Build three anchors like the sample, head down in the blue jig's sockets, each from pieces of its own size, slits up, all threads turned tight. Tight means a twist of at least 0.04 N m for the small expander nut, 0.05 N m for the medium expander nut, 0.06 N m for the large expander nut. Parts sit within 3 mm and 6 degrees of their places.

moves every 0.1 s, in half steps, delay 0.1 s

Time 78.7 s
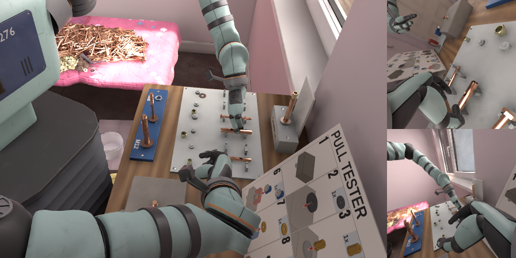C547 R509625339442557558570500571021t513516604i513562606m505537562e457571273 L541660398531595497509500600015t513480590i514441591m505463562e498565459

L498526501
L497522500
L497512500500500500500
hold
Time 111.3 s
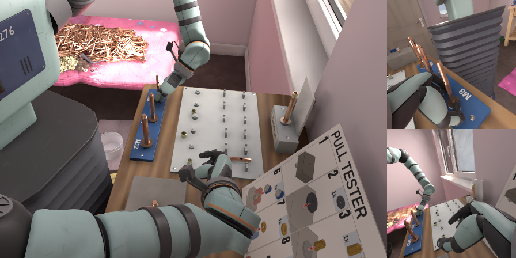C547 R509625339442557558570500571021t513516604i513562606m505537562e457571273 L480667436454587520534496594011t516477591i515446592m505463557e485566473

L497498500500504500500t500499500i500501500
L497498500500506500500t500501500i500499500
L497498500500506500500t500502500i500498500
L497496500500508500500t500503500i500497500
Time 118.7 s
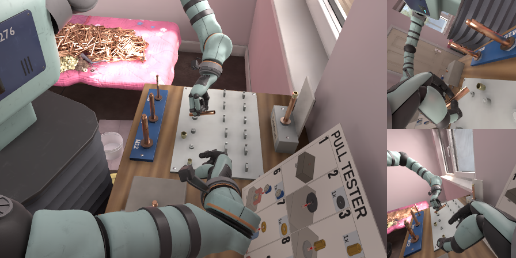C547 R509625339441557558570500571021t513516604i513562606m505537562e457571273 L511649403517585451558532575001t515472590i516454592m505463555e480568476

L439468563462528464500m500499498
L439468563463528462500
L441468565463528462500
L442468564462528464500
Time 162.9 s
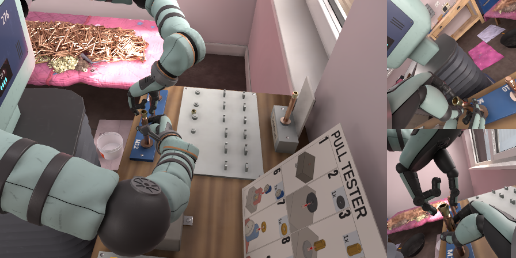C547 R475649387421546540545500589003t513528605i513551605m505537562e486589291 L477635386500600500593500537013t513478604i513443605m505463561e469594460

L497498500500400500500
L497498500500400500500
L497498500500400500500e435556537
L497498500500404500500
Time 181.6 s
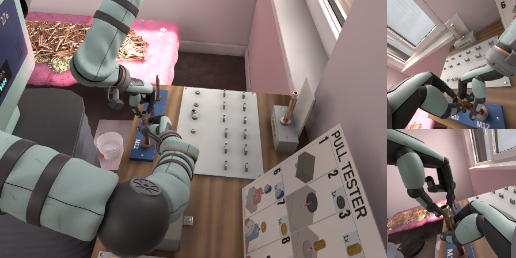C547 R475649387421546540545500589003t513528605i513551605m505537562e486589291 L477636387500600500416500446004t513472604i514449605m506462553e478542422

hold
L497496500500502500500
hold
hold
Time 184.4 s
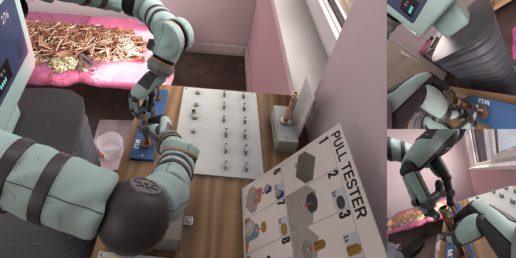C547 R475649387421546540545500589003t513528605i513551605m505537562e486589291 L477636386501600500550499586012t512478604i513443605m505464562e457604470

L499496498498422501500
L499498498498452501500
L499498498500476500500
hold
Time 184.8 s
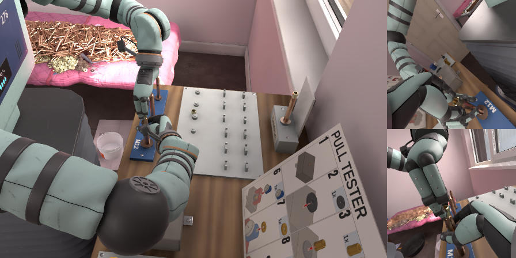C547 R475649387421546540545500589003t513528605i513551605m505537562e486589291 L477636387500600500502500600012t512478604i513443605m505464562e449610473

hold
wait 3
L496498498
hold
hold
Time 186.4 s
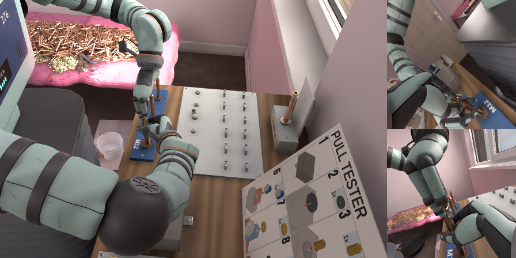C547 R475649387421546540545500589003t513528605i513551605m505537562e486589291 L476636386500600500516500599005t513474605i513448606m505464562e453607472

L499498498500582500500t501488496i502511496
L497498500502600499500i502512496m500500497
L497496500500606500500m500500497
L499496498500608500500
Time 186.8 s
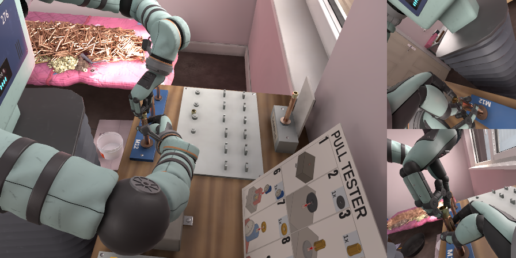C547 R475649387421546540545501589003t513528605i513551605m505537562e486589291 L476637386500600500573500568004t513472604i513449605m505463559e466596463

L497496500499608498500m500500497
L497496500499608498500
L497496500500608500500
L497496500500610500500m500500498
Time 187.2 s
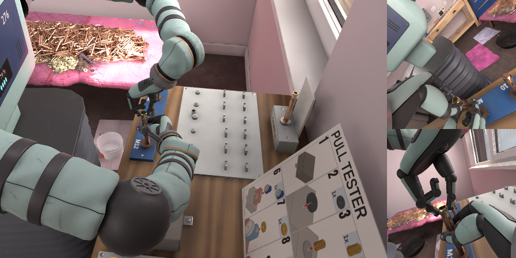C547 R475649387421546540545500589003t513528605i513551605m505537562e486589291 L476637386500600499600500493004t513472604i513449605m505463556e478580447

L497496500499610498500e526430420
L498496501499608498500
L498496501500608500500m500499498
L498496501500608500500
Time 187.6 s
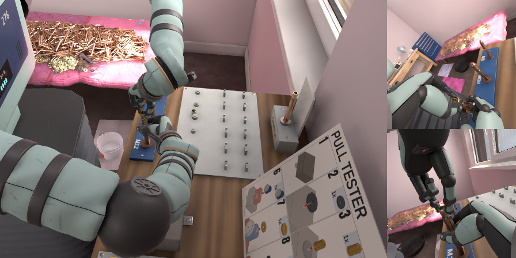C547 R475649387421546540545500589003t513528605i513551605m505537562e487589291 L476637387500600499562500421004t513472604i513449605m506463554e482564431

L497496500500608500500
L497496500500608500500
L500496500500608500500e491452474
L500496500499608498500
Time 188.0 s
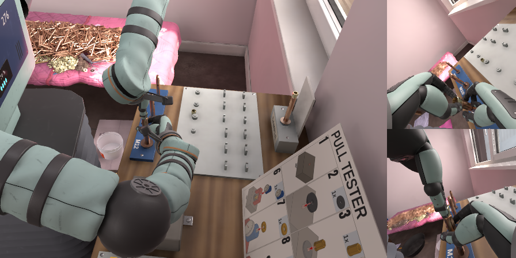C547 R475649387421546540545500589003t513528605i513551605m505537562e486589291 L477637387500600500484500401004t513472604i513449605m506462552e481551421

L498496501499608498500
L497496500500602500500
L496496501500576500500
L496496501500548500500
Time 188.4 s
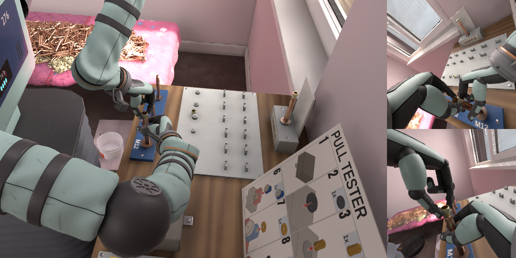C547 R475649387421546540545500589003t513528605i513551605m505537562e487589291 L477637386500600500419500442004t513472604i513449605m506462552e478542421

L497496500500522500500
hold
hold
hold
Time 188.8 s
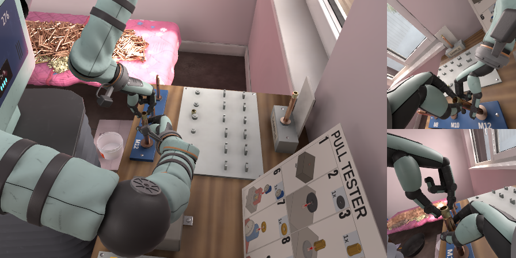C547 R475649387421546540545500589003t513528605i513551605m505537562e487589291 L477637386500600500411500455004t513472604i513449605m506462552e478541421

hold
L500496503
hold
hold
hold
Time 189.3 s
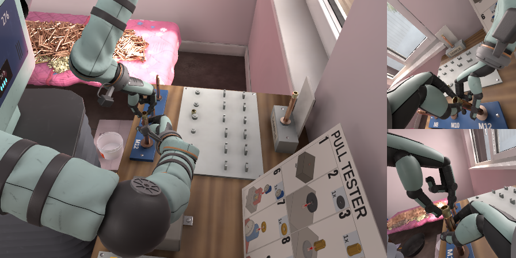C547 R475649387421546540545500589003t513528605i513551605m505537562e487589291 L477637387500600500411500455004t513472604i513449605m506462552e478541422

L498496501500496500500t500494498i501506498
L498496501500492500500t501500500i500501500
L497496500500488500500t500501500i500499500
L497496500500480500500t500501500i500498500
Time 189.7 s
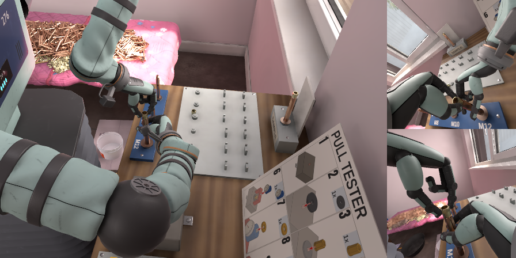C547 R475649387421546540545500589003t513528605i513551605m505537562e487589291 L477636387500600500414500450007t513474604i513448605m506462552e478541421

L498496501500460500500t500502500i500498500e508520501
L498498501500440500500t500503500i500497500
L498498501500422500500
L497498500500408500500
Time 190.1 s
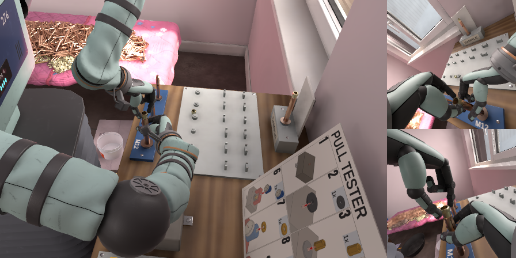C547 R475649387421546540545500589003t513528605i513551605m505537562e486589291 L477636387500600500443500418011t513477604i513445605m506462552e480547421

L497498500500402500500m500500501
L497498502500402500500i500499500m500501504
L497498502500404500500t500501500m500500505e509556533
L496498501500404500500m500500505
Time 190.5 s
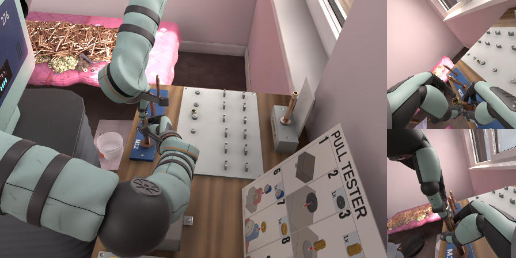C547 R475649387421546540545500589003t513528605i513551605m505537562e486589291 L477636387499600500515500401012t513477604i513444605m506463556e482557425

L498498501499402498500m500500505
L498498501499402498500
L498498501500404500500m500501503
L498500501500404500500m500500502
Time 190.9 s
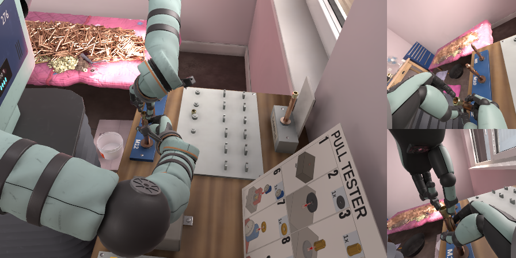C547 R475649387421546540545500589003t513528605i513551605m505537562e486589291 L477636386500600500578500438012t513478604i513443605m506463561e482570436

L497500500500402500500
L496498501500402500500e471576573
L497498502500402500500
L498498501500402500500
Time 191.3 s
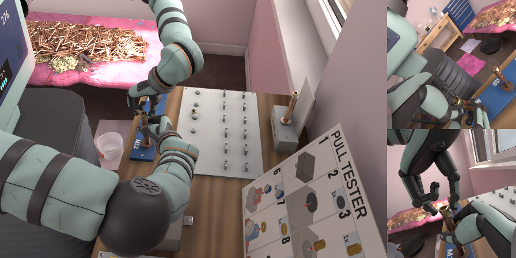C547 R475649387421546540545500589003t513528605i513551605m505537562e486589291 L477636386500600500600500507012t513478604i513443605m506463562e475585452

L497498500500402500500
L497498500500402500500
L497498500500402500500e438562554
L497498500500402500500
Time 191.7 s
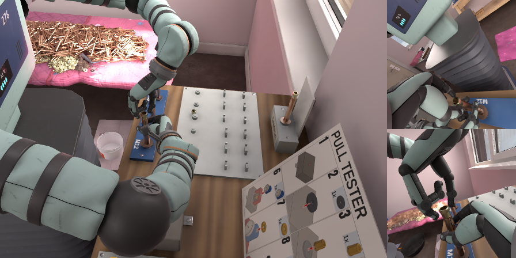C547 R475649387421546540545500589003t513528605i513551605m505537562e486589291 L477636386501600500568500573012t513478604i513443605m506463562e463599466

L497498500500402500500
L499498498500406500500
L499496498498428501500
L499496498498454501500
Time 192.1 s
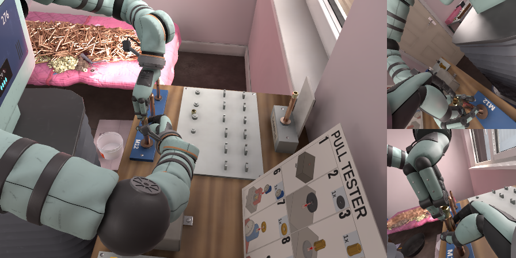C547 R475649387421546540545500589003t513528605i513551605m505537562e486589291 L477636386501600500508500600012t513478604i513443605m506463562e451608473

L499498498500476500500
hold
hold
hold
hold
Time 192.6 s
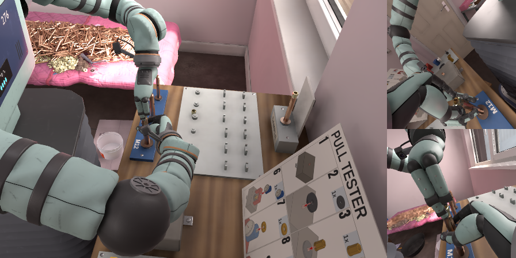C547 R475649387421546540545500589003t513528605i513551605m505537562e486589291 L477636386500600500497500600012t513478604i513443605m506463562e449609474

L496498498
L496500498
hold
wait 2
L499496498500502500500t500496500i500505500
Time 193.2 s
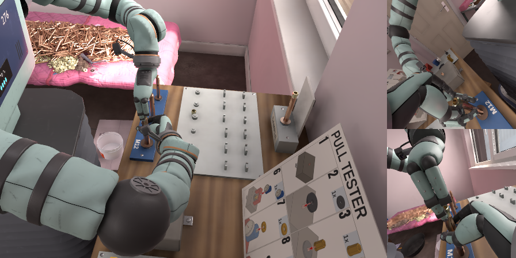C547 R475649387421546540545500589003t513528605i513551605m505537562e486589291 L477637386500600500497500600012t513478604i513443605m506463562e449609474

hold
L499498498500506500500t500496500i500505500
L498498501500510500500t500496500i500505500
L498498501500512500500t500501500i501505500
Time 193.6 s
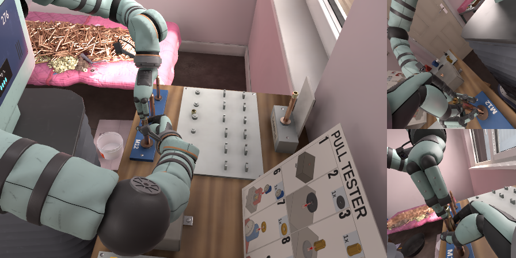C547 R475649387421546540545500589003t513528605i513551605m505537562e486589291 L477637386500600500502500600006t513474604i513448606m506463562e450609474

L497498500500518500500t500494498i501508497
L499498498500538500500t501485495i502514494m500500497
L499498498500558500500t502478492i503519491
L497498500500580500500
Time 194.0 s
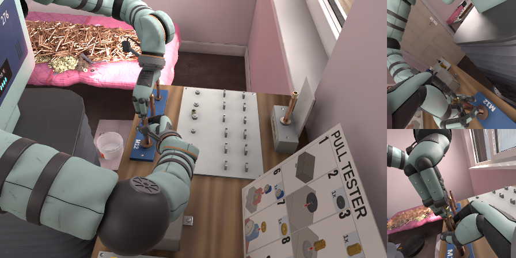C547 R475649387421546540545500589003t513528605i513551605m505537562e486589291 L477637386500600500530500595004t513474604i515451605m506463560e455605472

L497496500502596499500t502479492m500500497
L497496500502602499500i498519491
L497496500500604500500t507482493i496519491m500500497e565444436
L497496500500604500500
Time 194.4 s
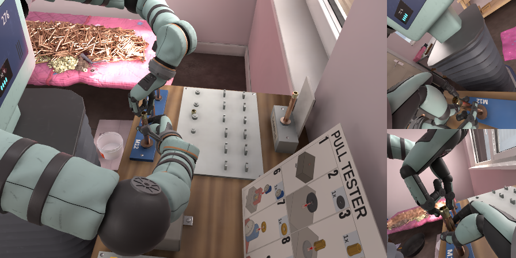C547 R475649387421546540545500589003t513528605i513551605m505537562e486589291 L477637387500600500587500549003t509472603i515451605m506463557e469593461

L497496500500604500500t510480492i502519491m500500498
L497496500500604500500
L497496500499604498500t505480492m500500498
L497496500499604498500
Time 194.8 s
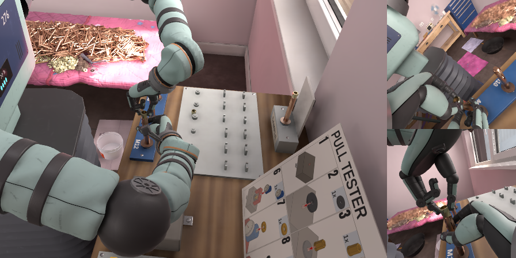C547 R475649387421546540545500589003t513528605i513551605m505537562e486589291 L476637386500600500596500472004t516473604i516450605m506463555e479578445

L497498500499606498500
L498498501500604500500t501480492m500499499
L498496501502604499500
L500496500500604500500
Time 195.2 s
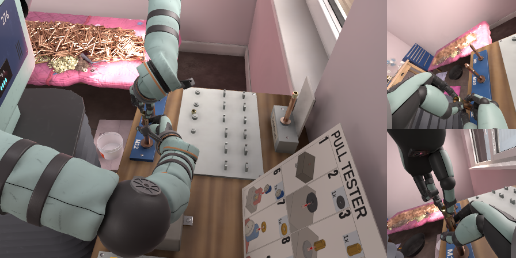C547 R475649387421546540545500589003t513528605i513551605m505537562e486589291 L476637387500600500547500412004t516473604i516450605m506462553e482562429

L500496500500598500500e496452456
L497496500500574500500
L497498500500548500500
L498498501500524500500t497480492
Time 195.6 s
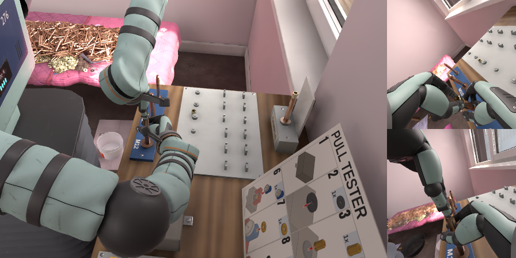C547 R475649387421546540545500589003t513528605i513551605m505537562e486589291 L477637387500600501491501400004t520473604i515450605m506462553e481554422

hold
Lt494480492
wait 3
Lt493481492
L498496501
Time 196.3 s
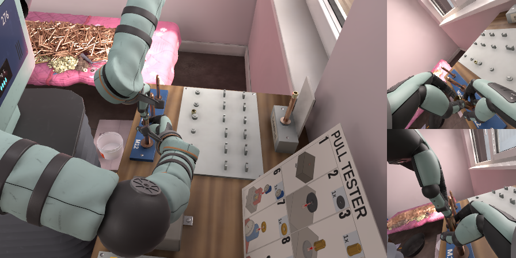C547 R475649387421546540545500589003t513528605i513551605m505537562e486589291 L477637387499600501488501401004t520473604i515450605m506462553e481553422

hold
hold
L498496501499498498500t495485495i501515494
L498496501499494498500t499495499i500505499
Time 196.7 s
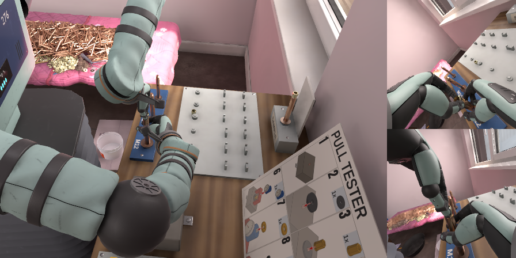C547 R475649387421546540545500589003t513528605i513551605m505537562e486589291 L477637387500600500489500401004t518473604i515450605m506462553e481554422

L498496501500494500500t501500500i500499500
L498498501500494500500t502501500i501499500
L497498500500492500500t501502500i501499500
L497496500500490500500t500502500i500498500
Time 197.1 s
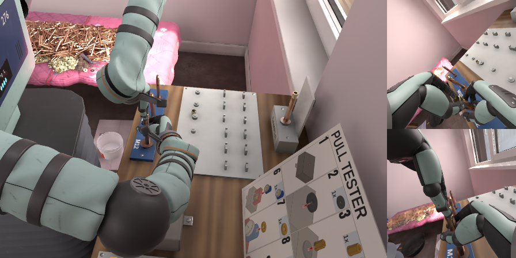C547 R475649387421546540545500589003t513528605i513551605m505537562e486589291 L477637387500600500494500400007t519475604i515448606m506462553e482554423

L498496501500478500500t500504500i500497500
L498496501500468500500t500502500
L498498501500478500500t499501500i500497500m500501502
L498498501500492500500t497501500i499498500m500501504
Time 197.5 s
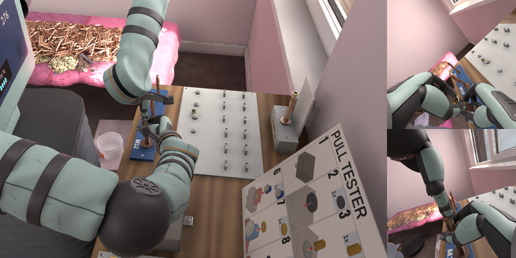C547 R475649387421546540545500589003t513528605i513551605m505537562e486589291 L477636387500600500511500401012t519478604i515445606m506462553e482556424

Lt495501500m500500505
Lt495501500i498499500m500500505
L497496500499498498500t496498500i499503500m500500506
L496498501499482498500t498496500i500505500
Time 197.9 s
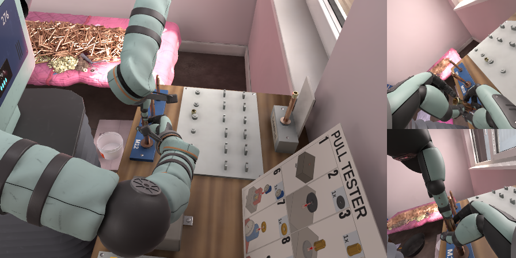C547 R475649387421546540545500589003t513528605i513551605m505537562e486589291 L477636387500600500513500401013t514478604i513444606m506463559e482557424

L496500501500468500500t499496500i500506500
Lt499496500i500506500
L498498501500500500500t499496500i500506499
L497496502500518500500t501497499
